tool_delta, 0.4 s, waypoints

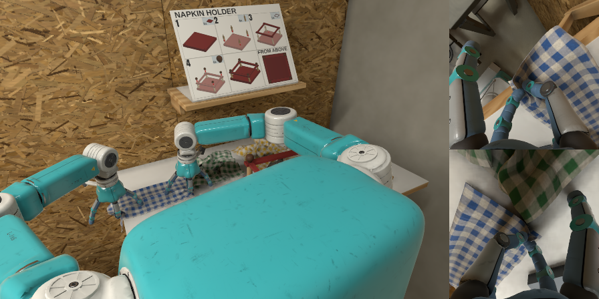R -147 581 783, -6 99 11, 27 13 -95, 0, tips 0 -2 122, 75 0 122, 0 6 123, -75 0 122. L -363 586 675, -5 99 9, -51 -10 86, 0, tips 0 6 123, 76 0 122, 0 -7 123, -75 0 122. Base. Camera 603, -2 49 87, 100 4 0

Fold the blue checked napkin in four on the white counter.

R500501503497501500501t500533466i500500500m500457443r500500500 L500498504503500500500t500463463i500500500m500543443r500500500 B500500500
